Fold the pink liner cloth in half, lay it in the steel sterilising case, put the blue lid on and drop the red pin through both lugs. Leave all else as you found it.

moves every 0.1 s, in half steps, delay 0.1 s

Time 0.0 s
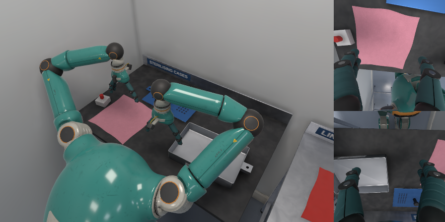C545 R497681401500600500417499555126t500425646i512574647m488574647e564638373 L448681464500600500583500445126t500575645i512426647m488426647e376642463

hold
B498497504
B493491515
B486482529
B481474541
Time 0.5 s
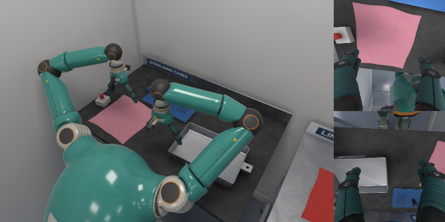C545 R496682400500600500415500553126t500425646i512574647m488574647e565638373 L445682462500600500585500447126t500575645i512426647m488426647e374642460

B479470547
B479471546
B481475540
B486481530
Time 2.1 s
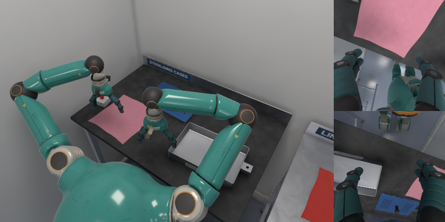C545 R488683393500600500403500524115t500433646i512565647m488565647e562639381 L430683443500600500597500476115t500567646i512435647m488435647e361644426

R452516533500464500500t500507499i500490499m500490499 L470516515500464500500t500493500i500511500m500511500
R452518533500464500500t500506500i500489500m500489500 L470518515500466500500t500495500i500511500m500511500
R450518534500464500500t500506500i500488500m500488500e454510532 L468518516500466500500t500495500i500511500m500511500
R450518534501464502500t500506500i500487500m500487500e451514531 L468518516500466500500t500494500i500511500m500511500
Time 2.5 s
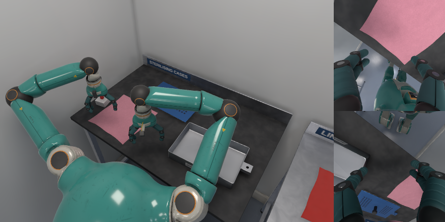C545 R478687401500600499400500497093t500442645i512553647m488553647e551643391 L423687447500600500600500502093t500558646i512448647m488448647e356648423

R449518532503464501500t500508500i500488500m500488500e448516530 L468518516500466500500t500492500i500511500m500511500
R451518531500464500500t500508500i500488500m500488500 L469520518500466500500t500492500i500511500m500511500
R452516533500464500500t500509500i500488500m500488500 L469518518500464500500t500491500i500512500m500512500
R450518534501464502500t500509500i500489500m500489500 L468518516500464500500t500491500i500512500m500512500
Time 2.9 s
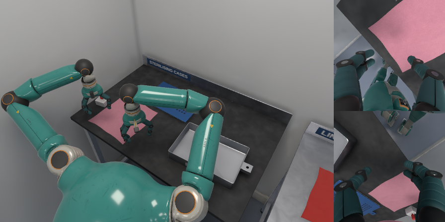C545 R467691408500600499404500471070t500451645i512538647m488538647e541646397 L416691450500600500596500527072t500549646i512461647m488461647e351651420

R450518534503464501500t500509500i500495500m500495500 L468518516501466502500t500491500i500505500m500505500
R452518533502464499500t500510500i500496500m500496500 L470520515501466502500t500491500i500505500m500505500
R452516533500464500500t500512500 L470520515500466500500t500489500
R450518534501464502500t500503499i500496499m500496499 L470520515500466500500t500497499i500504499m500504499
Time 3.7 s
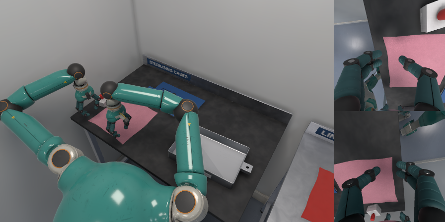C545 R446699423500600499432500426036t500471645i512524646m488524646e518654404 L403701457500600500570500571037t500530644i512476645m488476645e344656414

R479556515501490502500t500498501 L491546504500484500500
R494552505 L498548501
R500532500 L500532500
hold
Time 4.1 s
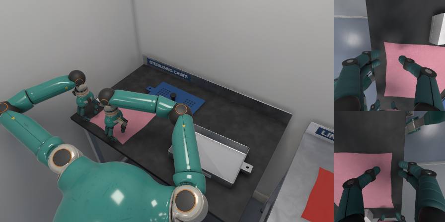C545 R442710425500600499437500422041t500471645i512528646m488528646e513661406 L402710458500600500563500578041t500530645i512472646m488472646e343658413

R500500500
hold
R500502500 L502502499
R501516502498498501500 L502516495499498503500
R500532504 L501530493497496504500
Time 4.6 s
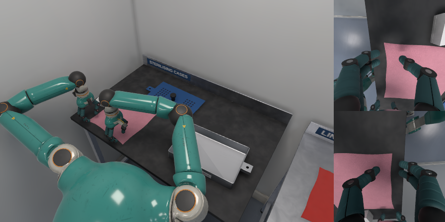C545 R442711425500600500437500422042t500470646i512529646m488529646e513662406 L402711458500600500563500578042t500530645i512471646m488471646e343658413

R500536504499498503500 L501534493
R501530502 L500530496498500501500
R501518502 L499520498498500501500
R500510500 L500510500
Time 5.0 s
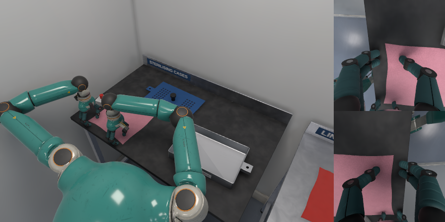C545 R442718426499600499439498421042t500470646i512529646m488529646e514666407 L402717456498600498561502579042t500530645i512471646m488471646e343659413

R500508500 L500508500
hold
L499506498t500501501
R500506500
hold
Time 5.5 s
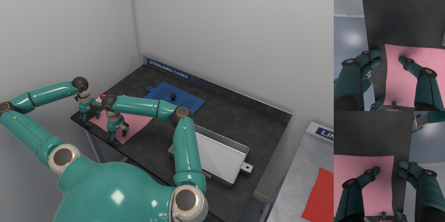C545 R442718426499600500438499421042t500470645i512529646m488529646e514666407 L402718457499600499561502579041t500529645i512471646m488471646e343659413

hold
Lt500502501
Rt500499501
hold
Rt500498501 Lt500502502
Rt500503500i500496500m500496500 Lt500497501i500503500m500503500
Rt500505500i500495500m500495500 Lt500496500i500504500m500504500
Lt500494500
Rt500505500i500495500m500495500 Li500504501m500504501
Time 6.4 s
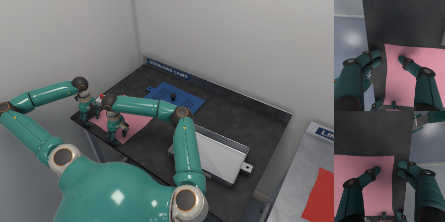C545 R442718427499600500438499421037t500472646i512526646m488526646e514666407 L402718457499600499561501579037t500528646i512474646m488474646e343659413

Rt500505500i500495500m500495500 Lt500499500i500504501m500504501
Rt500505500i500495500m500495500 Li500504500m500504500
Rt500501500i500495500m500495500 Li500506500m500506500
Ri500495500m500495500 Li500506500m500506500
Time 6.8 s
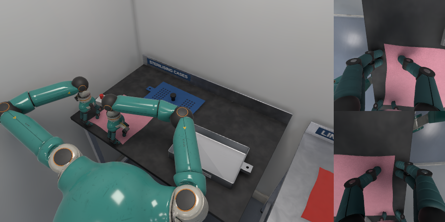C545 R442718427499600500438500421030t500473646i512520646m488520646e514666407 L402718457499600499561501579032t500528646i512478647m488478647e343659413

Ri500495500m500495500 Li500505500m500505500
Rt500501500i500495500m500495500 Lt500499500i500505500m500505500
Ri500495500m500495500 Li500506500m500506500
Ri500495500m500495500
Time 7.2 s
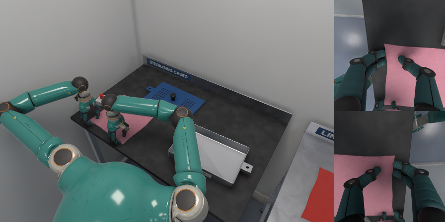C545 R442718427499600500438499421026t500472646i512515647m488515647e514666407 L402718457499600499561501579027t500528646i512485647m488485647e343659413

Ri500495500m500495500 Lt500499500i500506500m500506500
Ri500495500m500495500 Li500506500m500506500
Ri500495500m500495500 Li500506500m500506500
Ri500495500m500495500 Lt500499500i500506500m500506500
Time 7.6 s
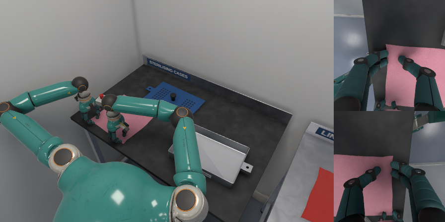C545 R442718427499600500438499421020t500472646i512509647m488509647e514666407 L402718457499600499561501579020t500528645i512491647m488491647e343659413

Ri500495500m500495500 Lt500499500i500506499m500506499
Ri500495500m500495500 Lt500500501i500506499m500506499
Ri500495500m500495500 Lt500493499i500505498m500505498
Rt500507498i500495498m500496498 Lt500481494i500512494m500512494
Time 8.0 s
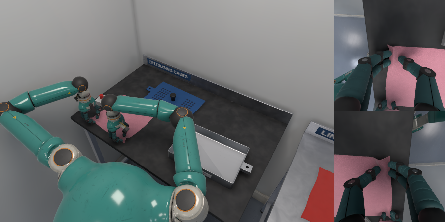C545 R442718426499600500438499421015t500472646i512504647m488503647e514666407 L402718457499600499561501579014t500529646i512498646m488498646e343659413

Rt500520493i500487493m500488493 Lt500470488i500519489m500519489
Rt500531487i500479487m500481488 Lt500471487i500519489m500518489
R499502498t500528487i500481488m500482489 L500500500t500478490i500516491m500516491
R502490499i500484491m500484491 L498490501t500478490
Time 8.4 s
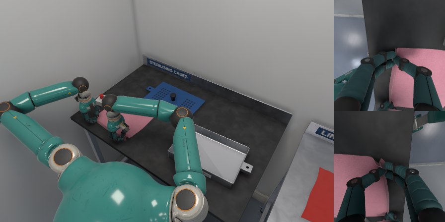C545 R442719426499600499438499421000t500484642i512496643m488496643e514667407 L402718456498600498561502579000t500516642i512506643m488505643e343659413

R504480503t500521490 L500480504
R510472506 L504470512i500516490m500516490
R513468509t500522490m500484491 L505468515t500478489
R514470511 L506472517m500517490
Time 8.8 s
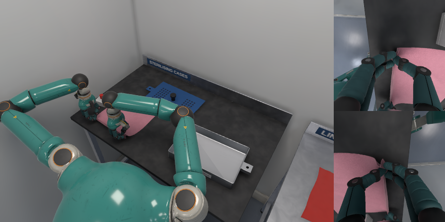C545 R443714427498600499438498421000t500484642i512495643m488495643e515665407 L403714458498600498562503579000t500516643i512506643m488505643e344658414

R513478509t500522489i500484490 L505478515
R509488504t500523489i500483490m500483490 L502488513
L498496505
R504500498 Lt500477489
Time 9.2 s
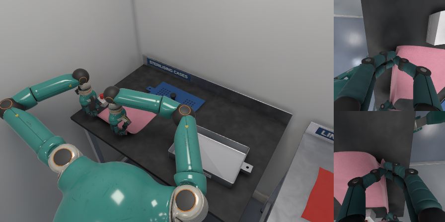C545 R445710429498600499439498421000t500484643i512495644m488495644e516663407 L404710460499600498562503579000t500516643i512506643m488506643e346657417

Rt500523488 L496500502
R505498502 L501498506
R517486521 L515486521i500516490
R530474543 L531474540t500477488
R542474557 L545474554
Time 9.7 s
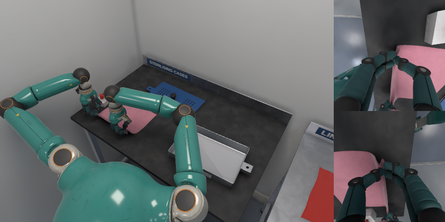C545 R446709431498600499439498421000t500484643i512495644m488495644e516662406 L405709461498600498562503579000t500516643i512506643m488505644e347656418

R547480563 L551480562
R549492567e510494497 L553492565e564484553
R551504566499500498500e510496497 L551504566
R550516564 L550518564503500501500
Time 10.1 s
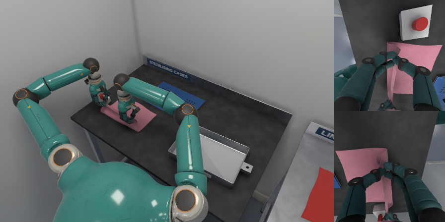C545 R456705444498600499439498421000t500484643i512495644m488495644e519661406 L416704474498600497562503579000t500516643i512506643m488505644e359654429

R547528563 L549530563
R546538560 L546538560
R544542556 L544542556
R539536550 L538538548
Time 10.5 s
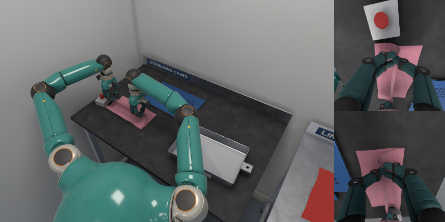C545 R466710457499600498439498421000t500484643i512495644m488495644e519664407 L426710487498600497562503579000t500516643i512506643m488505644e373655439

R530528538 L530528537
R517516521 L517516521
R505506506
hold
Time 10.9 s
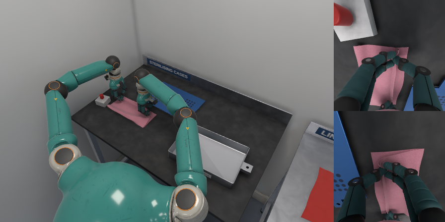C545 R473716465499600498439498421000t500484643i512495644m488495644e518668407 L433716495498600497562503579000t500516643i512506643m488505644e382658443

L498500501
hold
Rm500484490 Li500515490m500516490
R500498500t500515493i500494495m500495495 L500500500t500485494i500504496m500505496
Rt500499500i500516502m500517502 L500498500t500501500i500482502m500483502
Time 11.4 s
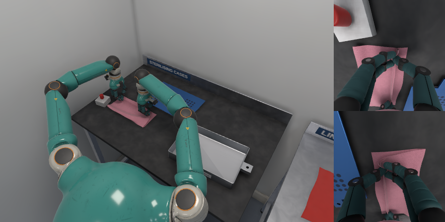C545 R473716465499600498439498421000t500484643i512495644m488495644e518668407 L433716496498600498562503579000t500516643i512506643m488505644e382658443

Rt500487502i500531503m500532503 Lt500513502i500468503m500468503
Rt500483503i500530503m500531503 Lt500517503i500469503m500469503
Ri500522501m500523501 Li500477501m500477501
R497496499t500494501i500510500m500510500 L500496500t500506501i500490500m500490500
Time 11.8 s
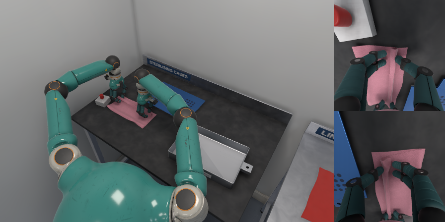C545 R473716465499600498439498421027t500475645i512519647m488520647e518668407 L433716496498600498561503579027t500524645i512481646m488481647e382658443

R496476496t500499500m500503500 L498476496
R491458487 L492458488
R473466460 L470466463e460478478
R452486435 L451486442e430484463
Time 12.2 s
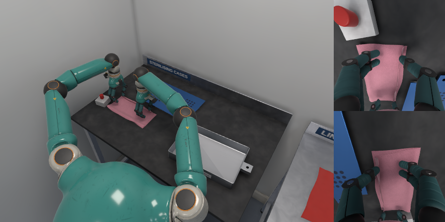C545 R472711464499600499439498421042t500470645i512529647m488529647e518666407 L432711495498600498562503579042t500530646i512471646m488471647e381656443

R450500431 L447500439
R461504445e510494497 L458504452
R480504470e503498501 L478502473
hold
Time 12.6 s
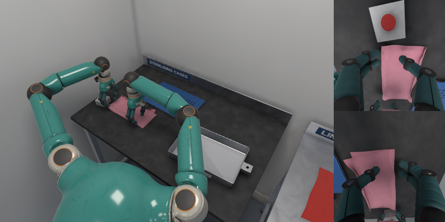C545 R462710451499600499439499421042t500470645i512529647m488529647e521664407 L422710483498600499561502579042t500530646i512471646m488471647e367654435

hold
hold
R500502500 L500504500
R506516499501496502500 L499516494501496497500
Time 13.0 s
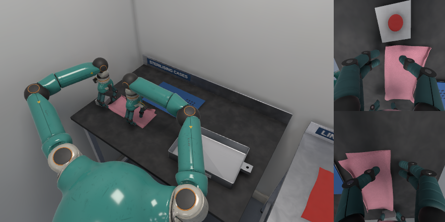C545 R462710450499600498438498421042t500470645i512529647m488529647e521664407 L421710482498600498561503579042t500530646i512471646m488471647e366654434

R514532497503492501500 L501532488501492497500
R513538498502494499500 L500538491502492499500
R507534501502496499500 L500534496502496499500
R503522501 L500522496501498497500
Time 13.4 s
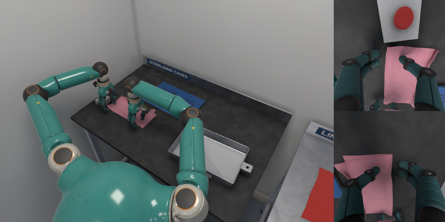C545 R464716450499600500441499419042t500470645i512529647m488529647e524668407 L421715480499600499558501581042t500530646i512471646m488471647e364655434

R502510499 L501512497
R502508499 L499508498
hold
L500506500t500499500
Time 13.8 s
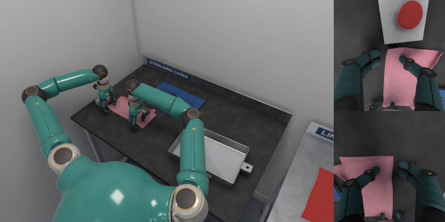C545 R464718450499600501442500418042t500470645i512529647m488529647e525669407 L421718480501600501557499582043t500531645i512471646m488471647e363656433

hold
R502506499t500500501
hold
L499506498m500501500
hold
R502506499497500499500t500504500i500496500m500496500 Lt500496500i500503500m500504500
Rt500505500i500495500m500495500 Li500504500m500505500
R500506500t500505500i500495500m500495500 Lt500495500i500504500
Rt500502500i500495500m500495500 Lt500495500i500504500m500505500
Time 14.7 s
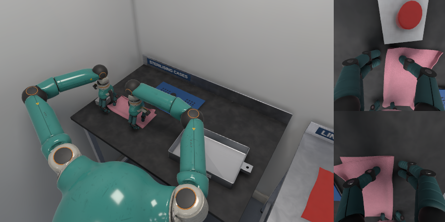C545 R464718450500600501442500418038t500471646i512527647m488526647e525669407 L421718480501600500557499582039t500530645i512473646m488473647e363656433

Rt500499500i500495500m500495500 Lt500498500i500504500m500505500
Rt500499500i500495500m500495500 Lt500501500i500504500m500505500
Ri500495500m500495500 Li500504500m500505500
Ri500495500m500495500 Li500504500m500505500
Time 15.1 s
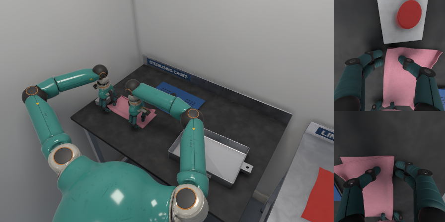C545 R464718450500600501442500418033t500471646i512521647m488521647e525669407 L421718480501600501557499582033t500529646i512478646m488479647e363656433

Ri500495500m500495500 Li500504500m500505500
Ri500495500m500495500 Li500504500m500505500
Ri500495500m500495500 Li500504500m500505500
Ri500495500m500495500 Li500504500m500505500
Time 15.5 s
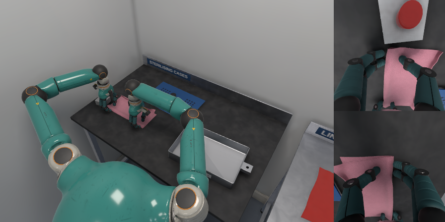C545 R464718450500600501442500418027t500471646i512515647m488515647e525669407 L421718480501600500557499582029t500530645i512482646m488484647e363656433

Ri500495500m500495500 Li500504500m500505500
Ri500495500m500495500 Li500504500m500505500
Ri500495500m500495500 Li500504500m500505500
Ri500495500m500495500 Li500504500m500505500
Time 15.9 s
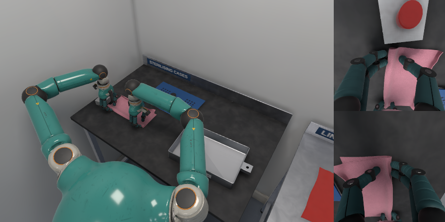C545 R464718450500600501442500418022t500471645i512510647m488509647e525669407 L421718480501600500557499582024t500530645i512487646m488490647e363656433

Ri500494500m500495500 Li500504500m500505500
Ri500494500m500494500 Li500504500m500506499
Ri500497500m500496500 Li500504500m500506499
Rt500513497i500492496m500491496 Li500504500
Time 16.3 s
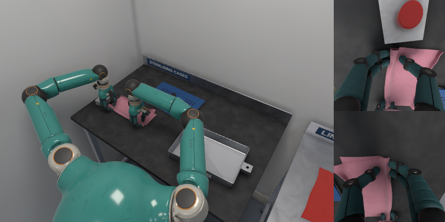C545 R464718450500600501442500418017t500470646i512504647m488505647e525669407 L421718480501600500557499582020t500530645i512491646m488495647e363656433

Rt500525491i500484490m500482490 Li500504500m500503500
Rt500532486i500478487m500476486 Li500504500
Rt500524489 Li500505500
Li500502500
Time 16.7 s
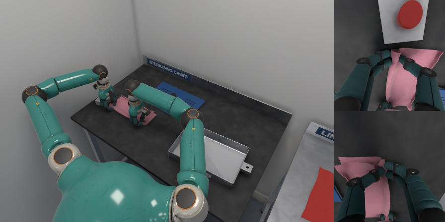C545 R464718450499600500443500418000t500483642i512497643m488496643e525669407 L421718480501600500557499582015t500530645i512495646m488499646e363656433

Rt500521490i500483490m500484491 Lt500488497i500507496m500508496
Rt500521490 Lt500476492i500514491m500517491
R503502501m500483490 L499504498t500469487i500520488m500522487
R503492501t500522490i500482490 L498494501t500476489m500517490
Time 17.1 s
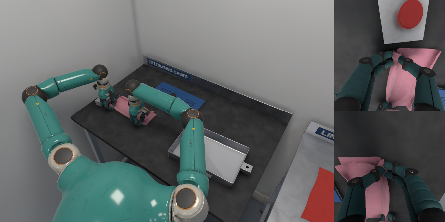C545 R464718450499600500443499418000t500484642i512496644m488495643e524669407 L421718480501600500557499582000t500521643i512503643m488505644e363656433

R504482500 L499482503t500478490i500515492
R504472500t500522489 L497470504t500478490i500515492m500515490
R504468498t500523489 L497466504
R504470498i500483489 L496470504
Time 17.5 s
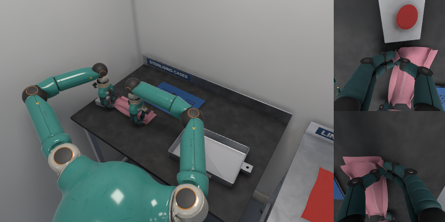C545 R464715450500600500442500418000t500484643i512495644m488494643e525668407 L421714480500600499558500582000t500519643i512505643m488507643e363655433

R504478498 L496478504t500477490i500515491
R504488498 L496488502
hold
Li500516491
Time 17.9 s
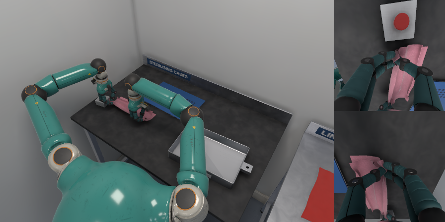C545 R465710449499600500443499418000t500484643i512495644m488494643e524665407 L421710480500600499558500582000t500519643i512505643m488506643e364654433

R502500499 Lt500477489
R502494499 L497494504
R502470499 L497468504i500517490
R500440500 L499438503
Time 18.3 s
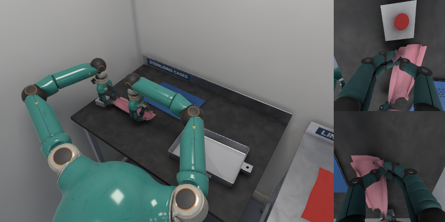C545 R465709450499600500443499418000t500484643i512495644m488494643e524665407 L421708481500600499558501582000t500519643i512505643m488506643e364654433

R500412500 L501412502
R498398501e472426480 L503398501
R501394502e468422476 L504392500501498502500e528468502
R510394497e475436477 L513396494
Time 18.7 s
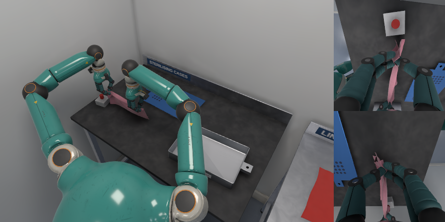C545 R464690450499600500443499418000t500484643i512495644m488494644e520655404 L421690481500600499558500582000t500519643i512505644m488506643e366650433

R538420481e522448478 L543422478
R570456465e576462478 L571458462
R592484456e606472471 L590484452
R597498452e610478465 L596498450
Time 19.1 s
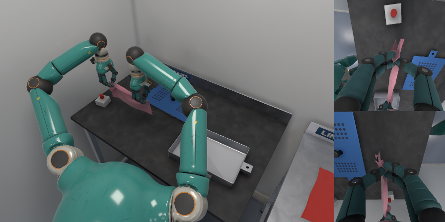C545 R474676445499600500443500418000t500484643i512495644m488494644e525643400 L432675475500600500557500582000t500519643i512505644m488507643e374643434

R596502450e605488461 L595504448
R596502450497498499500 L595504448
R597502452 L595504448499498498500
R595502452e587498445 L593502449
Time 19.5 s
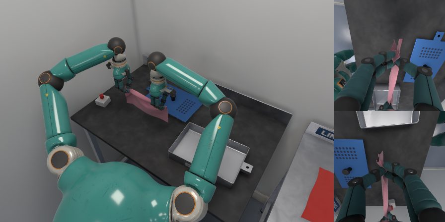C545 R495676434499600500443500418000t500484643i512495644m488494644e548641391 L452676464499600500557500582000t500519643i512505644m488507643e385640437

R597502452e582488432 L595504448
R596502450e577496430 L595504448
R594502451499498498500e571510436 L593504449498498501500
R595502452e567516433 L593504449
